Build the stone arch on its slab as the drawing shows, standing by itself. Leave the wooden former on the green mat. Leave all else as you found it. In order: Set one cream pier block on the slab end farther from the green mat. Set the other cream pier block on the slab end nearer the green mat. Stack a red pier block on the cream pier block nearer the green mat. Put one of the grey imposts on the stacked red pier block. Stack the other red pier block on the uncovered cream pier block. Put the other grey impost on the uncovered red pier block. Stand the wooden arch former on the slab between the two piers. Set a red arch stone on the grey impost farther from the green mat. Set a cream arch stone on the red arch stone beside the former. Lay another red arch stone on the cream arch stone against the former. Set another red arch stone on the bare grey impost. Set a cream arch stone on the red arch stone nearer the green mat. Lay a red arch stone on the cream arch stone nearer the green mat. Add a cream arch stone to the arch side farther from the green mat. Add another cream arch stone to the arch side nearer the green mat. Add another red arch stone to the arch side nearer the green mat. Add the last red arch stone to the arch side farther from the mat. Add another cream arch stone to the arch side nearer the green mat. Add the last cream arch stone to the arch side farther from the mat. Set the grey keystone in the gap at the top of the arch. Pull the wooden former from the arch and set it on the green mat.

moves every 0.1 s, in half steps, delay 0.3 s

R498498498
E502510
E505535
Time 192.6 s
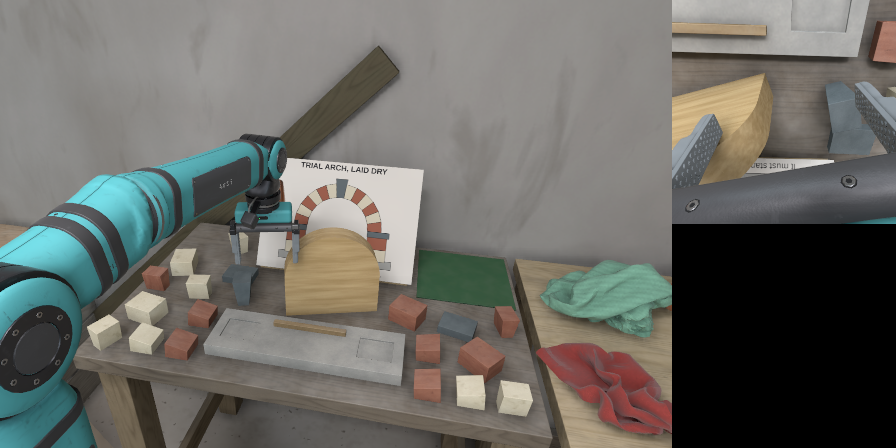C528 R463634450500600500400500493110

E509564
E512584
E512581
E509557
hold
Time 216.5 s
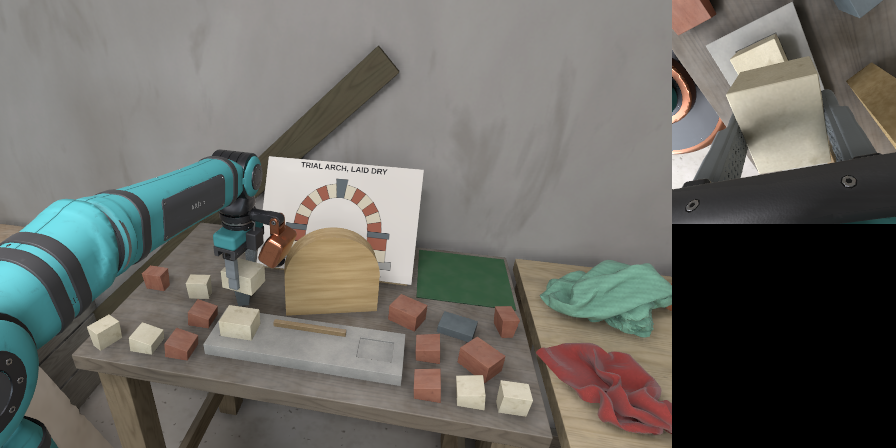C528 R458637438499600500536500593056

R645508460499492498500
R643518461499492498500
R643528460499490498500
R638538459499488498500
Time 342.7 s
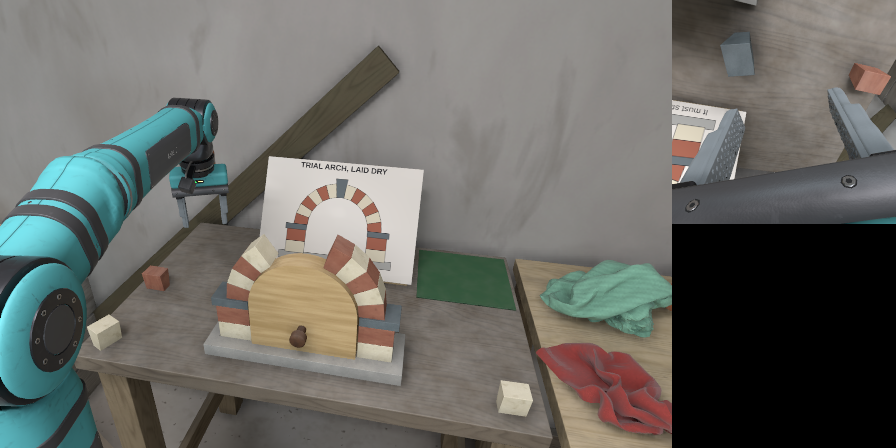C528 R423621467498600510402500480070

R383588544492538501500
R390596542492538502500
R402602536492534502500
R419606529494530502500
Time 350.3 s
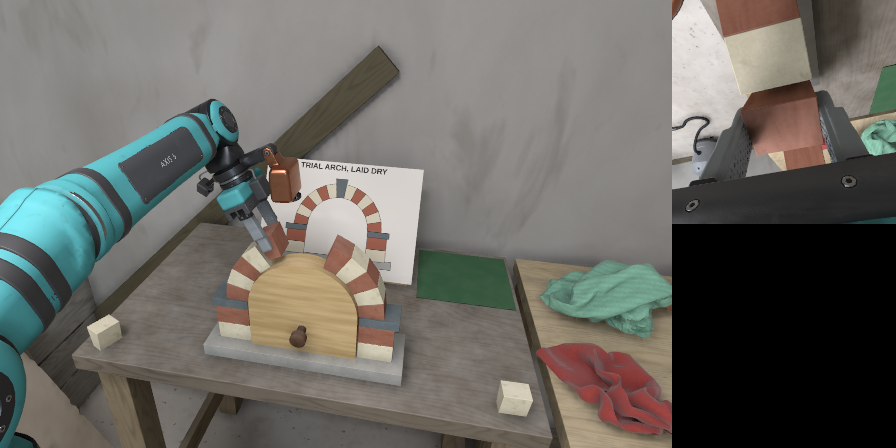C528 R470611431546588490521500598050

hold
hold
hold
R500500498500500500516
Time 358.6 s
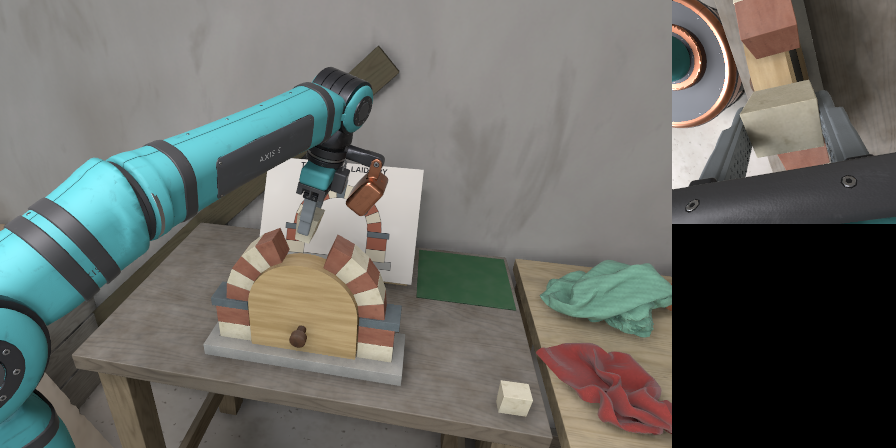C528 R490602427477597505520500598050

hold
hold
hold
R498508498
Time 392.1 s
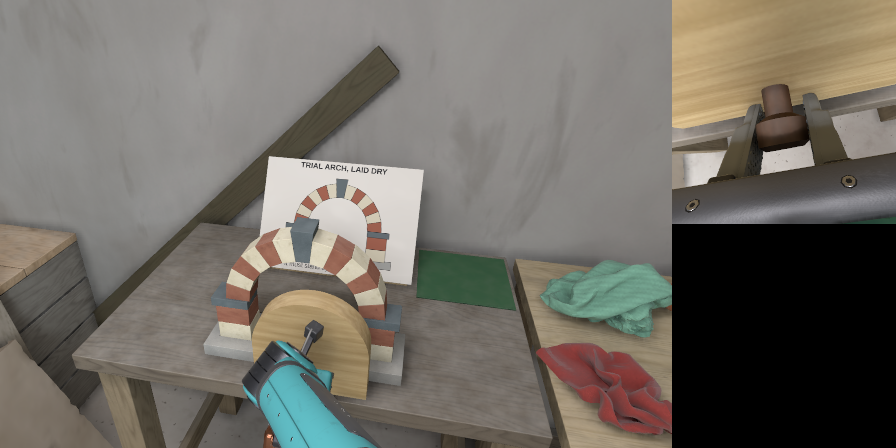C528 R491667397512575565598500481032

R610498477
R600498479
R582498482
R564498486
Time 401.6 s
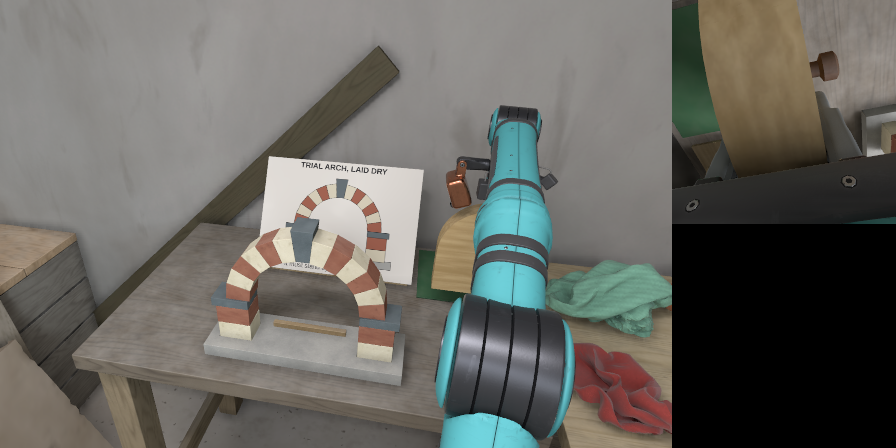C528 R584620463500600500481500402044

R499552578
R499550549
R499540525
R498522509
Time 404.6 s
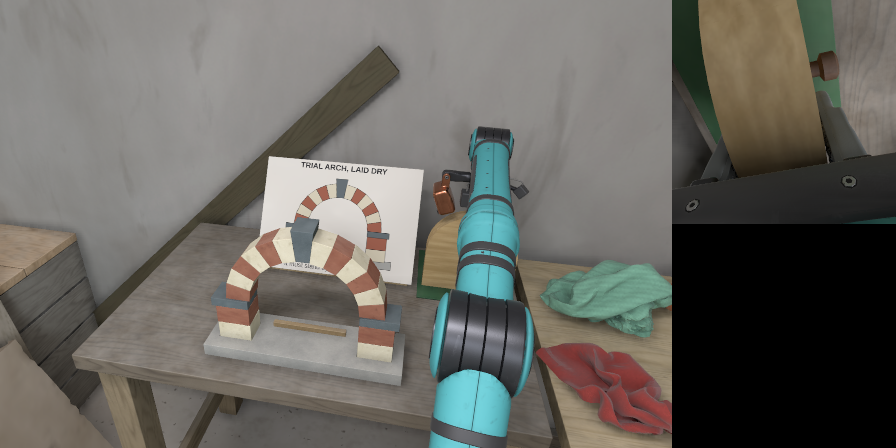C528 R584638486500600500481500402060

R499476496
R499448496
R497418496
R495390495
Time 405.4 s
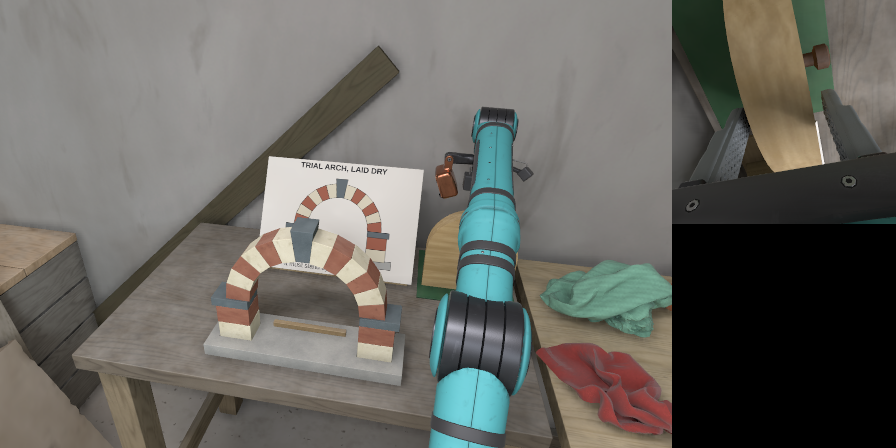C528 R584623486500600500481500402060

R437388437
R432396436
R437404439
R450422451
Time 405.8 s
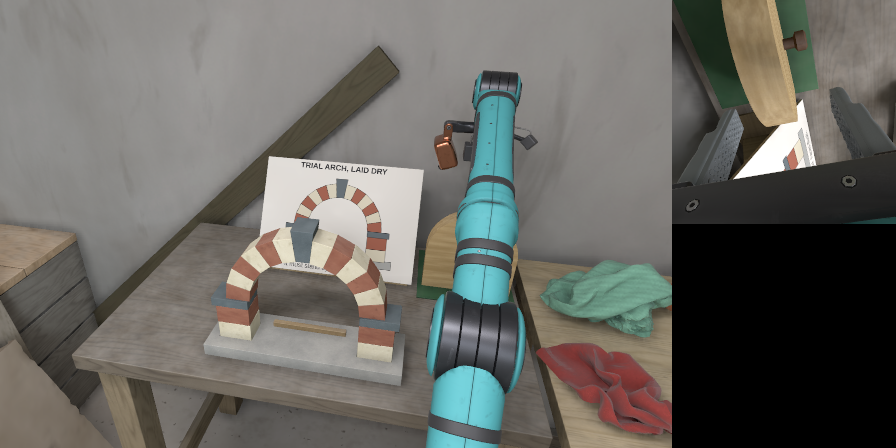C528 R578604480500600500481500402080

R464442462
R477464476500500500500
R487482486
hold
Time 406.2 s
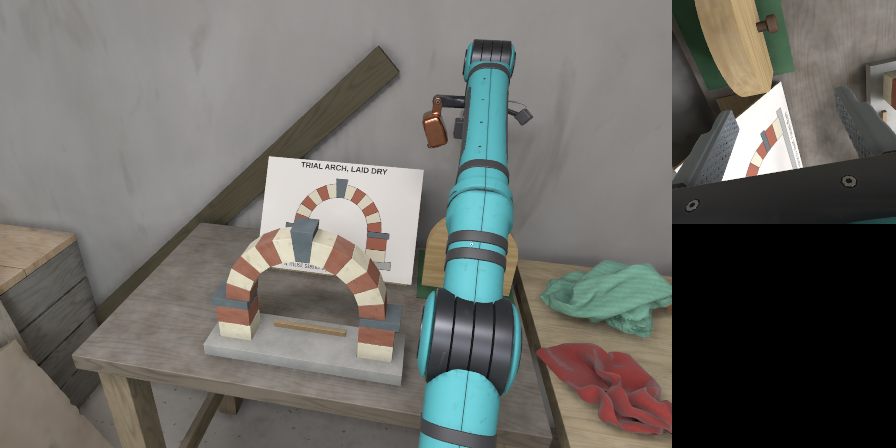C528 R569590471500600500481500402080

hold
hold
E500498
R497496496 E500481
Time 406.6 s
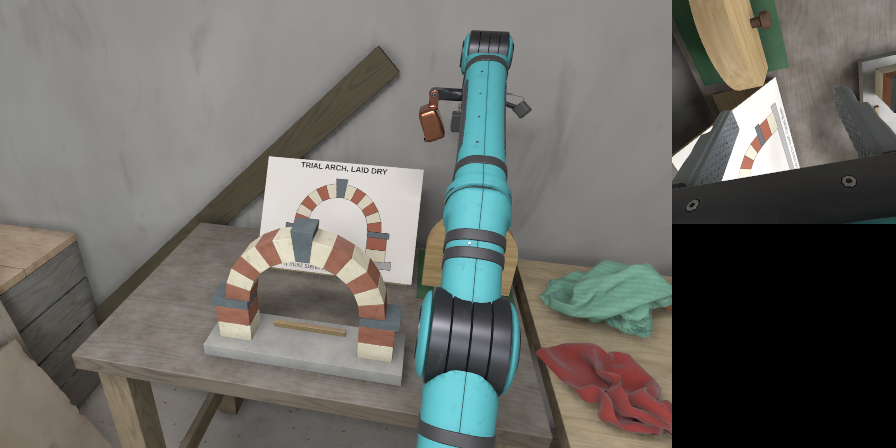C528 R568588470500600500481500402080

E500452
E500418
E500391
E500379
E500387
E500413
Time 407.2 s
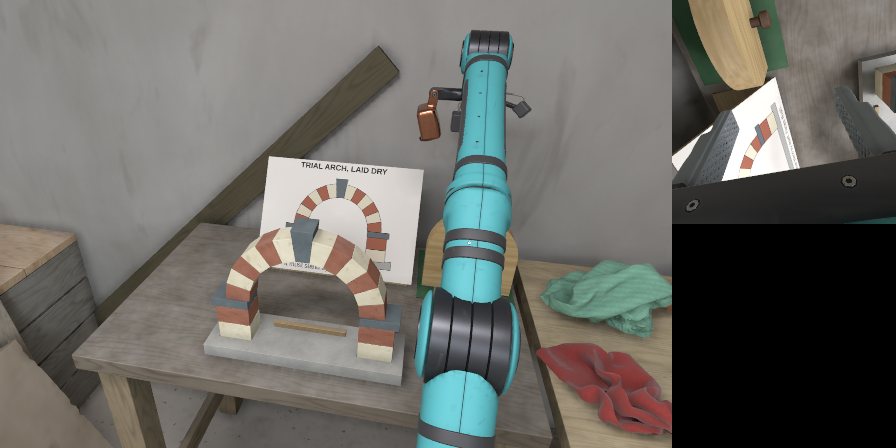C528 R568588470500600500481500402080

hold
hold
hold
hold
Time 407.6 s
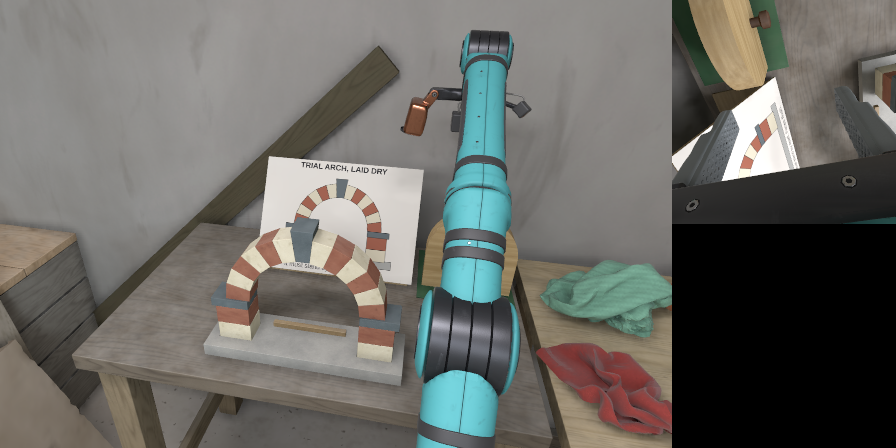C528 R568588470500600500481500402080

hold
hold
hold
hold
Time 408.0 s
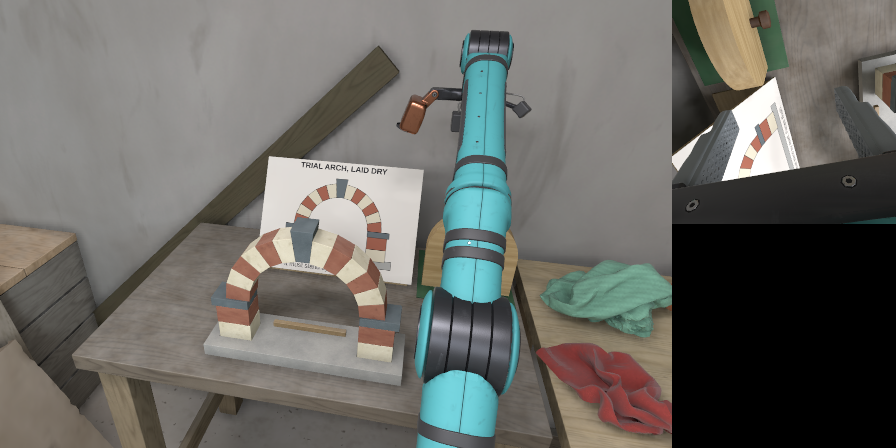C528 R568588470500600500481500402080

hold
hold
hold
hold
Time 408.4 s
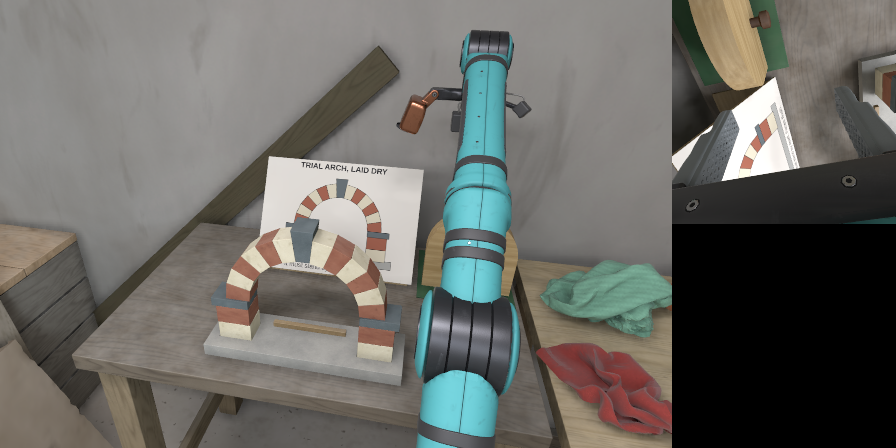C528 R568588470500600500481500402080

hold
hold
hold
hold
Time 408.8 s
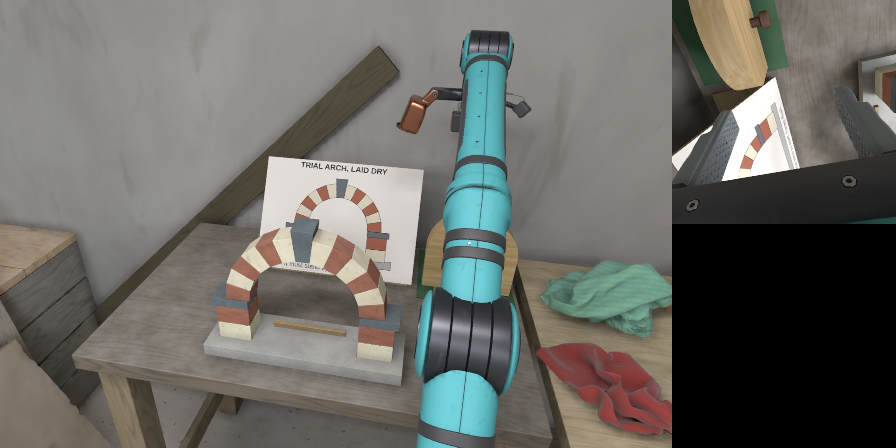C528 R568588470500600500481500402080

done
